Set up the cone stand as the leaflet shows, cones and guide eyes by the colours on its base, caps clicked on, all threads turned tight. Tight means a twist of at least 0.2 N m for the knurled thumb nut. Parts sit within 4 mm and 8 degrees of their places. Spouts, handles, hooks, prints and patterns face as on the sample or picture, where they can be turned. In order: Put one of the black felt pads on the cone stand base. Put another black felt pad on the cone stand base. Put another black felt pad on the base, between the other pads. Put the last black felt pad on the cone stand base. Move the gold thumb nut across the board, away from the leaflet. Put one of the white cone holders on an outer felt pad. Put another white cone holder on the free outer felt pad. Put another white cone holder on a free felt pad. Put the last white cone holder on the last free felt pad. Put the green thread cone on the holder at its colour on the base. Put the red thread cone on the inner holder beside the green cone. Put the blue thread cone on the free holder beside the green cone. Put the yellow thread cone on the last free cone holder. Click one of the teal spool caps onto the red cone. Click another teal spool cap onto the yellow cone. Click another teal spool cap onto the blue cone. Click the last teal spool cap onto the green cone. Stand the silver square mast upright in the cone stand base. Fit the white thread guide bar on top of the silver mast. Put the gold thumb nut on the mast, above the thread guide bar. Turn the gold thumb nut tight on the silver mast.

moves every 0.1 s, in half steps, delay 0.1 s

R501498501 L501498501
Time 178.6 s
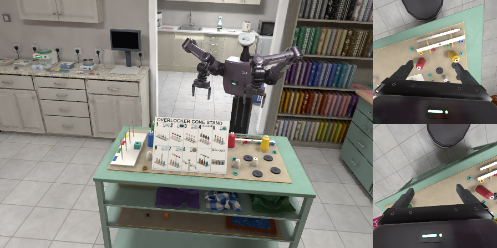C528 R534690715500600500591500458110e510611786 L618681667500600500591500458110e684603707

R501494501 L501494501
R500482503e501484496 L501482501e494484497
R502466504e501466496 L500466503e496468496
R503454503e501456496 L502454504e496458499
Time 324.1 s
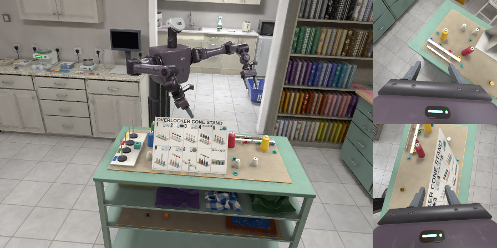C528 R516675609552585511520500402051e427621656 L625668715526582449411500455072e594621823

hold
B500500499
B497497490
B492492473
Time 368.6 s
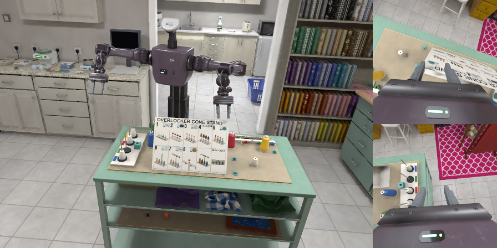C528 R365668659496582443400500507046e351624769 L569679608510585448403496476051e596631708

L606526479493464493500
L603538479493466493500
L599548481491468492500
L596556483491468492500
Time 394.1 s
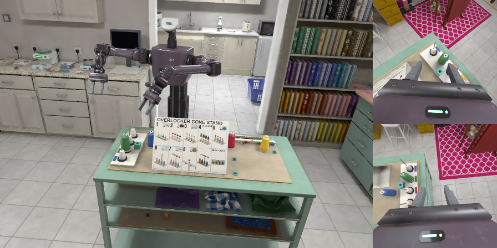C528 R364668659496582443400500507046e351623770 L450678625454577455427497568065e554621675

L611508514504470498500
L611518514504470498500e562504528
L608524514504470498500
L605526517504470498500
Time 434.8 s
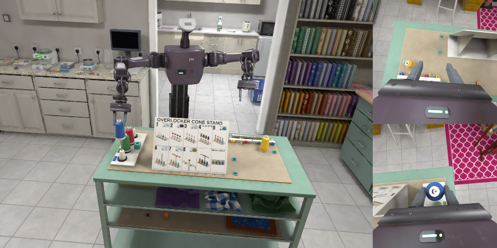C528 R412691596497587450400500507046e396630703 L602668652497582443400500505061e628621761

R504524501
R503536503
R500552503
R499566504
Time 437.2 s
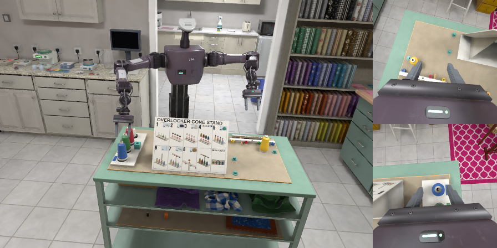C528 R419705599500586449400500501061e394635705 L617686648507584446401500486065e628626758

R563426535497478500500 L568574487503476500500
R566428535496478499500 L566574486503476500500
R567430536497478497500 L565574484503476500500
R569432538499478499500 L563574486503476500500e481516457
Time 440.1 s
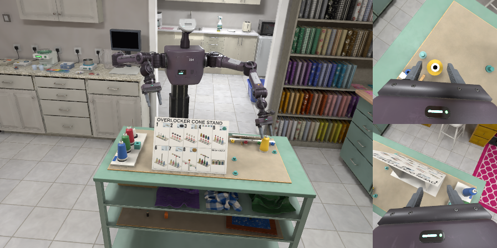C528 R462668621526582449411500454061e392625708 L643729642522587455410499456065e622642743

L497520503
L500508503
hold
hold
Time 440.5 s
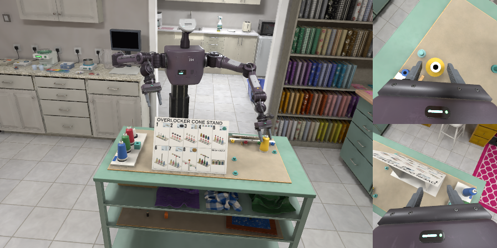C528 R462668621526582449411500454061e392625708 L643733642522587455410500456065e621643743

L500498503500500500476
hold
L497498503
L497498503
hold
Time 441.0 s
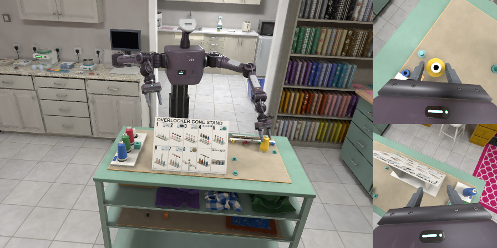C528 R462668621526582449411500454061e392625708 L643733642522587455410500456047e621643743

hold
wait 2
L500480503
L497460503
L479434502500506500500
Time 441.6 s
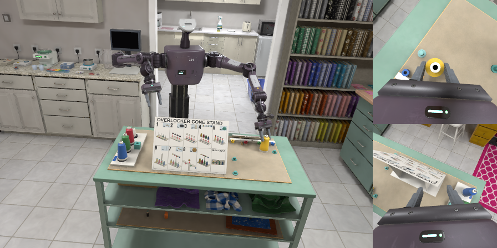C528 R462668621526582449411500454061e392625708 L643729642522587455410500456046e622641744

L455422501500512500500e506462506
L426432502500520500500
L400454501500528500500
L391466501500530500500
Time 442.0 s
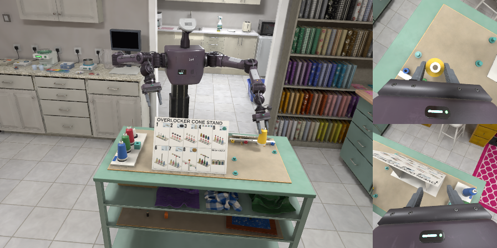C528 R462668622526582449411500454061e392624708 L631716642516586452406500467046e624634747

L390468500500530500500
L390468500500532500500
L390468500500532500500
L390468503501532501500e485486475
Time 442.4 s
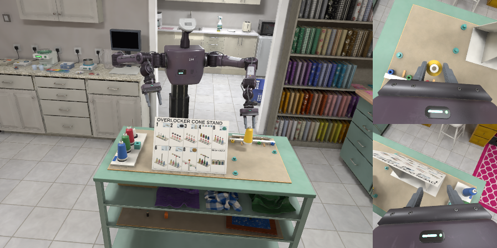C528 R462668621526582449411500454061e392624708 L607709641505586450400500490041e623632746

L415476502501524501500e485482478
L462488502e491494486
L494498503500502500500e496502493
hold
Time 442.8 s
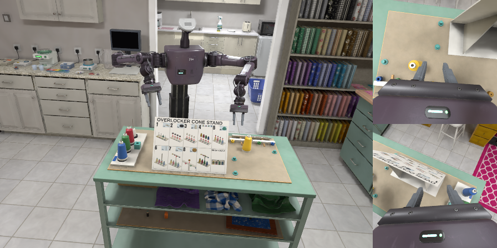C528 R461668621526582449411500454061e392624708 L592705641498587450400500504041e622630744

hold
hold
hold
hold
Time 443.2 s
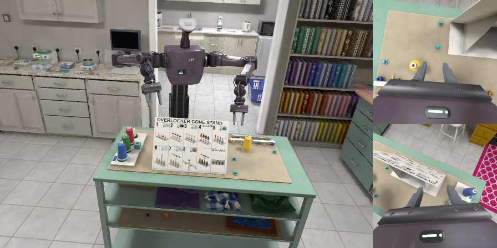C528 R462668621526582449411500454061e392624708 L593705641498587450400500504041e622630744

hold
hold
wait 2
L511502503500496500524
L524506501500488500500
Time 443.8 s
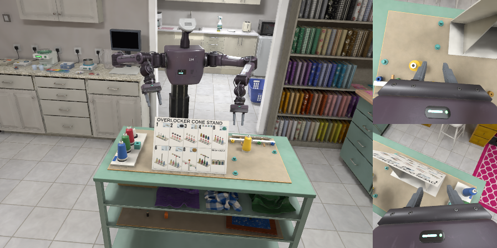C528 R462668621526582449411500454061e392624708 L593706641498587450400500504041e622630744

L544512500500480500500
L564518500500472500500
L575524500500468500500
L572532500499468499500
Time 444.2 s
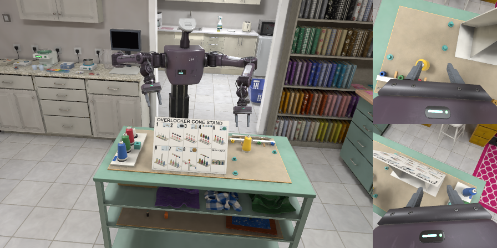C528 R462668621526582449411500454061e392624708 L604709640507587451401500486065e623632744

L550542500499478499500
L523546502500490500500
L507530501500496500500
L500514503
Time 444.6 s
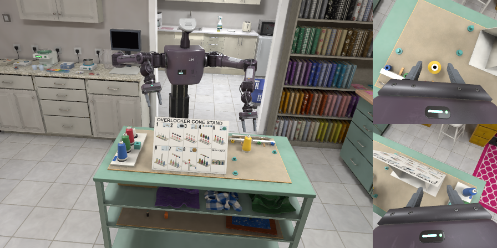C528 R462668621526582449411500454061e392624708 L614719640514587452404500472065e622636743

L497504503
hold
L500498503
hold
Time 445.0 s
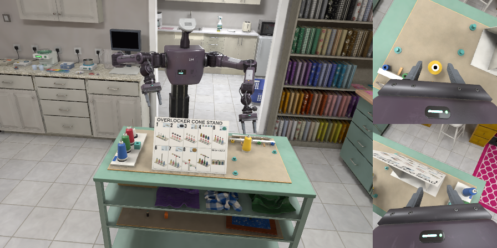C528 R462668621526582449411500454061e392624708 L614720640514587452404500472065e622636743

hold
L497504503
L494510503
L494524503
L499538501
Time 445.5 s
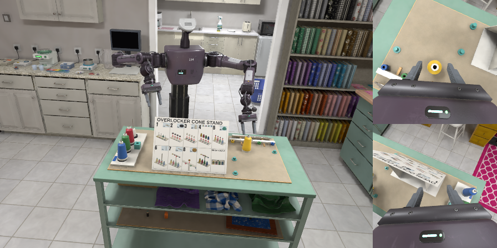C528 R462668621526582449411500454061e392624708 L613723640514587452404500472065e622638742

L501544501
L500542503
L497530503
L500518503
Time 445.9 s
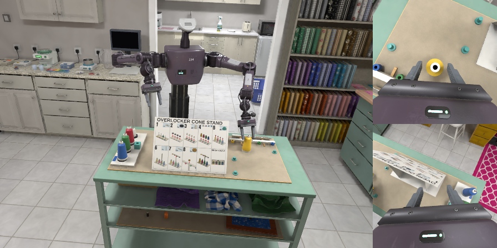C528 R462668621526582449411500454061e392624708 L613732640514587452404500472065e620641741

L500508503
hold
hold
L500498503500500500476
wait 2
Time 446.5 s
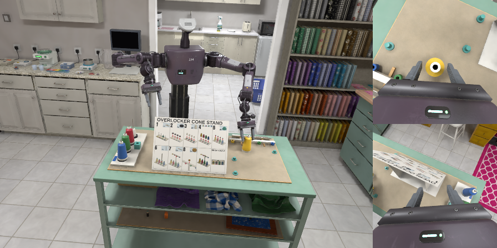C528 R462668621526582449411500454061e392624708 L613733640514587452404500472064e620642741

hold
hold
hold
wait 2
L500480503e498488496
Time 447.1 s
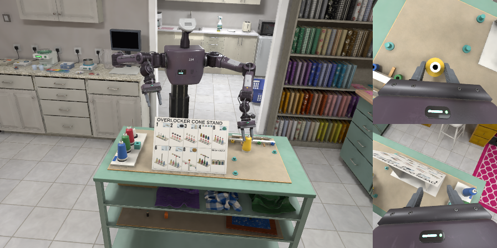C528 R462668621526582449411500454061e392624708 L613733640514587452404500472047e620642741

L496460502e500480497
L479438502500508500500e504472501
L456424503500516500500
L429432502500526500500
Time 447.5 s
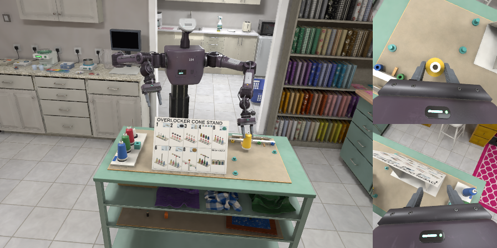C528 R462668621526582449411500454061e392625708 L610723640512587451403500476047e621636742

L407450502500534500500
L397460501500538500500
L397460501500538500500
L395460503500538500500
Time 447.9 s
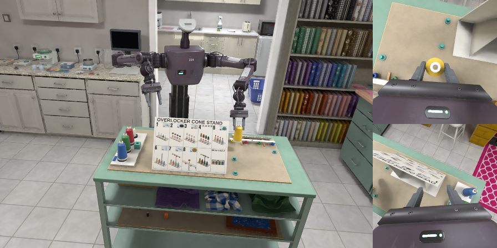C528 R462668621526582449411500454061e392625708 L589712640499587450400500502047e620632740

L397460504500538500500
L395460505500538500500e474482467
L398460505500538500500e472476468
L397458504499538501500
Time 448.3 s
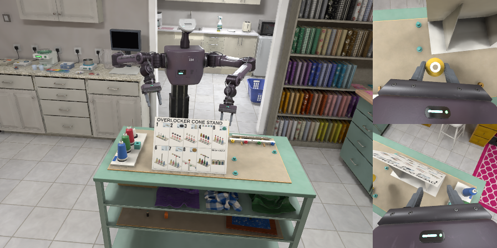C528 R462668621526582449411500454061e392624708 L566703640485587452405501531047e615628734

L398460505499538501500
L400460504500536500500
L400460504501536501500
L398458505501538501500
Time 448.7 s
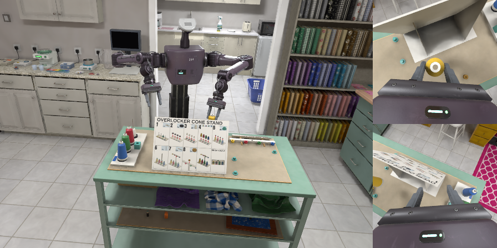C528 R462668621526582449411500454061e392624708 L543695640472587459418500557047e607624727

L400460507500538500500
L403462507500536500500
L411462506499534501500
L434470506499526501500
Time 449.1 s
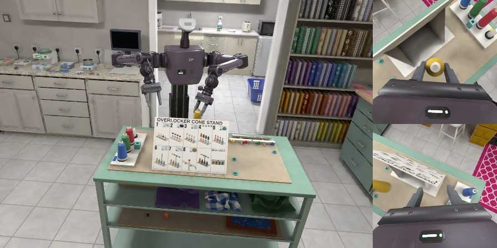C528 R461668621526582449411500454061e392624708 L518686641460587470439500580047e595620719

L459480505500518500500
L482490505
hold
L502498504499500501500
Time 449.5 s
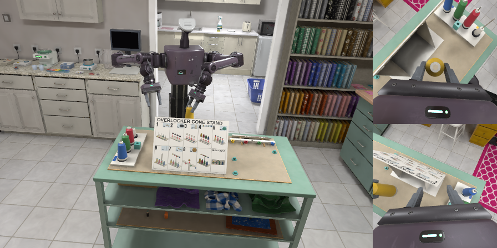C528 R461668621526582449411500454061e392624708 L512683641458587473446500584047e591618717

hold
hold
B500501494
B501502484
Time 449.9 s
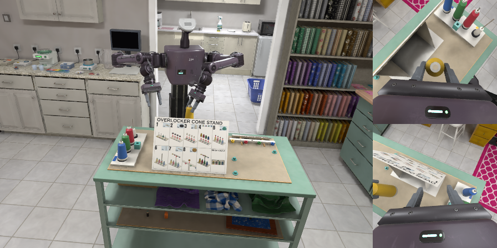C528 R461668621526582449411500454061e392624709 L512683641458586473446500584047e591618716

B502504472
B503505462
B503507453
B504508444
